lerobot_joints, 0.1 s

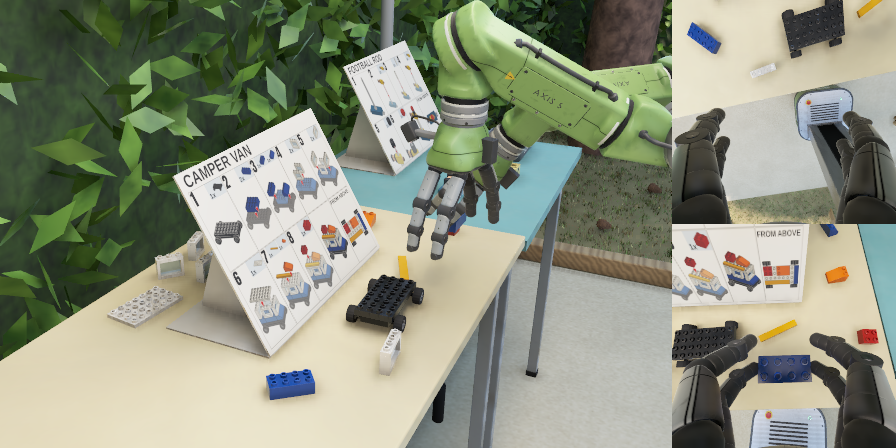R joints -43 -38 78 46 136 70 -63, 467 42 132, 57 5 -82, 8 -100 0, 58, tips 18 -37 147, 18 37 147, -18 38 147, -18 -37 146. L joints 21 -38 62 93 109 161 170, 349 299 219, 0 0 -100, -15 -99 0, 126, tips 18 74 147, 18 -74 147, -18 -74 147, -18 74 147. Torso joints 828. Base. Camera 15 1171 629, 47 -78 -40, -86 -52 0
{"right_j1.pos": -43.1, "right_j2.pos": -38.1, "right_j3.pos": 77.8, "right_j4.pos": 46.4, "right_j5.pos": 136.3, "right_j6.pos": 70.2, "right_j7.pos": -63.4, "right_grip.pos": 46, "right_thumb_x.pos": 18.4, "right_thumb_y.pos": -37.2, "right_thumb_z.pos": 147.0, "right_index_x.pos": 18.4, "right_index_y.pos": 36.7, "right_index_z.pos": 146.6, "right_middle_x.pos": -18.4, "right_middle_y.pos": 37.6, "right_middle_z.pos": 146.7, "right_ring_x.pos": -18.4, "right_ring_y.pos": -37.2, "right_ring_z.pos": 146.0, "left_j1.pos": 20.8, "left_j2.pos": -37.8, "left_j3.pos": 62.4, "left_j4.pos": 92.6, "left_j5.pos": 109.0, "left_j6.pos": 160.6, "left_j7.pos": 169.6, "left_grip.pos": 100, "left_thumb_x.pos": 18.4, "left_thumb_y.pos": 74.0, "left_thumb_z.pos": 146.6, "left_index_x.pos": 18.4, "left_index_y.pos": -74.1, "left_index_z.pos": 146.5, "left_middle_x.pos": -18.4, "left_middle_y.pos": -74.1, "left_middle_z.pos": 146.5, "left_ring_x.pos": -18.4, "left_ring_y.pos": 74.1, "left_ring_z.pos": 146.5, "t1.pos": 827.5, "forward.pos": 0.0, "left.pos": 0.0, "turn_left.pos": 0.0}

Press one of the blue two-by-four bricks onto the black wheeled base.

{"right_j1.pos": -43.2, "right_j2.pos": -38.1, "right_j3.pos": 77.7, "right_j4.pos": 46.4, "right_j5.pos": 136.3, "right_j6.pos": 70.2, "right_j7.pos": -63.4, "right_grip.pos": 46, "right_thumb_x.pos": 18.4, "right_thumb_y.pos": -37.5, "right_thumb_z.pos": 146.8, "right_index_x.pos": 18.4, "right_index_y.pos": 36.3, "right_index_z.pos": 146.7, "right_middle_x.pos": -18.4, "right_middle_y.pos": 25.7, "right_middle_z.pos": 144.2, "right_ring_x.pos": -18.4, "right_ring_y.pos": -25.3, "right_ring_z.pos": 143.9, "left_j1.pos": 20.9, "left_j2.pos": -37.8, "left_j3.pos": 62.4, "left_j4.pos": 92.6, "left_j5.pos": 109.0, "left_j6.pos": 160.6, "left_j7.pos": 169.5, "left_grip.pos": 100, "left_thumb_x.pos": 18.4, "left_thumb_y.pos": 74.0, "left_thumb_z.pos": 146.6, "left_index_x.pos": 18.4, "left_index_y.pos": -74.1, "left_index_z.pos": 146.5, "left_middle_x.pos": -18.4, "left_middle_y.pos": -74.1, "left_middle_z.pos": 146.5, "left_ring_x.pos": -18.4, "left_ring_y.pos": 74.1, "left_ring_z.pos": 146.5, "t1.pos": 827.5, "forward.pos": 0.7, "left.pos": 3.6, "turn_left.pos": -0.2}
